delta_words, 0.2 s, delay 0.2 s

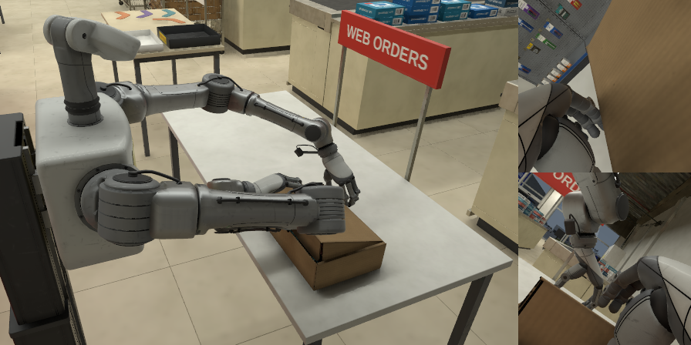R 108 749 1073, 58 77 27, 70 -64 32, 55, tips 13 16 134, 25 86 135, 6 89 135, -11 85 132. L 283 815 1187, 15 98 9, -54 0 84, 70, tips 11 -7 134, 25 -94 136, 7 -94 136, -11 -94 131. Base. Camera 1696, 2 52 85, 100 -3 0

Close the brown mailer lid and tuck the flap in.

R left 1 down 13 near 1 tipaway 1 tipright 3 close 5t500505499i500500500r500500500 L left 1 down 1 near 1 tipaway 0 close 24t501479498i499512500m500506499r500500500 B500500500
